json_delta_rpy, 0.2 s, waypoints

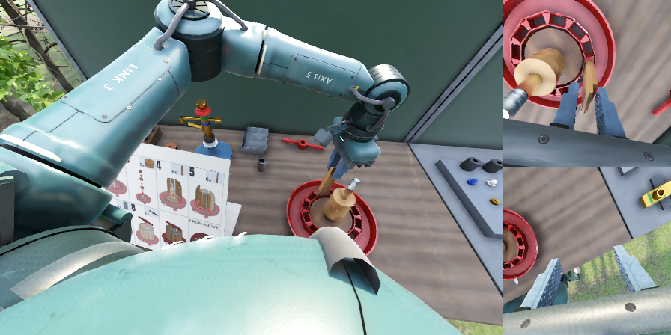R 338 -391 312, 27 0 -96, 0 -100 0, 66. L 446 -59 177, 0 0 -100, 87 49 1, 22. Base. Head 22 50. Camera 100 28 535, 59 24 -77, 37 -93 0

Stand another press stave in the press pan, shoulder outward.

{"right": {"position": {"x": 0.2, "y": -0.1, "z": 0.1}}, "left": {"position": {"x": 0.0, "y": 0.0, "z": 8.5}}, "base": {"forward": -0.2, "left": -0.1, "turn_left": 0.0}, "head": {"pan": -0.1, "tilt": -0.1}}
